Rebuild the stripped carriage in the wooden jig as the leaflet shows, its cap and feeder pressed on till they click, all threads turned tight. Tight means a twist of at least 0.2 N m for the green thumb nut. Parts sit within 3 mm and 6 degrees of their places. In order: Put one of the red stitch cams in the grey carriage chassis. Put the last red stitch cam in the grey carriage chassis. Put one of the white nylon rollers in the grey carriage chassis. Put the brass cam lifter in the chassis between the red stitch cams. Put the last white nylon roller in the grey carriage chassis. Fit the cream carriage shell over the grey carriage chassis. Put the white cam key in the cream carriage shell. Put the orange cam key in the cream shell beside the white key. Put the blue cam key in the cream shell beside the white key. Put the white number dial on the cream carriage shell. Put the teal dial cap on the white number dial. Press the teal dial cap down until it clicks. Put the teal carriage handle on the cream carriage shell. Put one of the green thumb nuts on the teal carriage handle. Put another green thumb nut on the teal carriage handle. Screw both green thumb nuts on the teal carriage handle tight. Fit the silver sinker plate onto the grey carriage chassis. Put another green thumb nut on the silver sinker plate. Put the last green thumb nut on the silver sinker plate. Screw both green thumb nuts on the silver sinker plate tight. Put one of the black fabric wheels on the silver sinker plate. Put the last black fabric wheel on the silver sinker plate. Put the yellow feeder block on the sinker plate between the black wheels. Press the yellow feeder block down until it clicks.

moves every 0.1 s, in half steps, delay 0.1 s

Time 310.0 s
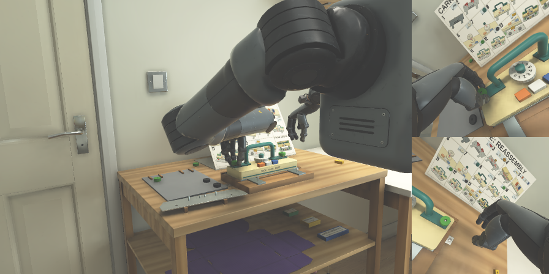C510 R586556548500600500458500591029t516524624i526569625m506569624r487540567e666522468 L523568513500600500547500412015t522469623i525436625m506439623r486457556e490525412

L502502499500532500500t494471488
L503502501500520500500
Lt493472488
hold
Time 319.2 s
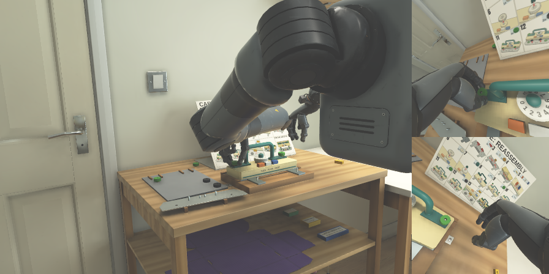C510 R587556548500600500458500591029t516524624i526569625m506569624r487540567e666522468 L523568513500600500589500455017t517469623i525435625m506437624r487460559e504526420

L500502500498526501500
L500502500498532501500t502478492i499513496m500509496r500499499
L498502501499534498500t502475491i499515495m500510496r500499499
L500504500499534498500t501472489i499517494m500510495r500499499
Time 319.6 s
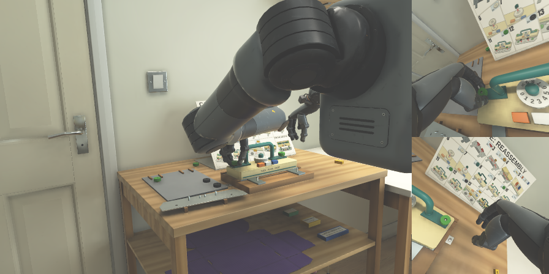C510 R586556548500600500458500591029t516524624i526569625m506569624r487540567e666522468 L523568512500600500579500439016t519469623i525435625m506438624r487458557e500526418

L501504502500534500500r500499499
L502502504500534500500m500508496e469488487
L502502504500534500500m500507497
L504502503500536500500
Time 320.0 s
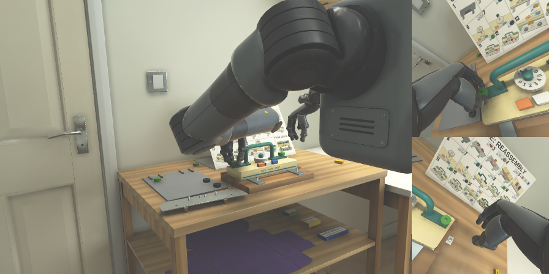C510 R586556547500600500458500591029t516524624i526569625m506569624r487540567e666522468 L522568512500600500562500422015t519469623i525434625m506441623r486457556e494526414

L504504503499536498500
L504502503499534498500
L504502503500532500500
L504502504500522500500t497473489i498519494m500504498
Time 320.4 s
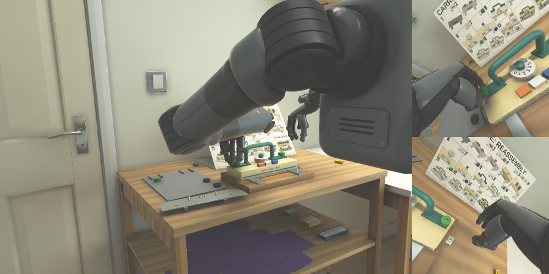C510 R586556547500600500458500591029t516524624i526569625m506569624r487540567e666522468 L522568512500600500541500409014t521469623i525433625m506442622r486457556e489524411

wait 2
Lt502480493i499515495m500501499
Lt501493498i500505499
Lt501501500i500499500m500499500
Lt500501500i500499500
